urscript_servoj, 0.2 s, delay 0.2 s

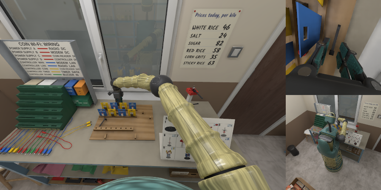R joints 94 -12 52 47 -59 -66 -35, 880 241 63, 0 0 -100, 100 -8 0, 30. Torso joints 657. Base. Camera 136 1 772, 77 1 -63, 1 -100 0
servoj([1.6403, -0.2082, 0.9153, 0.8182, -1.0249, -1.1519, -0.6081])
rq_move(186)
set_torso([0.657])
set_base([0.000, 0.000, 0.0000])

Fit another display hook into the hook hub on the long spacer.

servoj([1.6150, -0.2089, 0.9243, 0.8045, -1.0500, -1.1476, -0.6071])
set_torso([0.656])
set_base([0.000, 0.000, 0.0002])
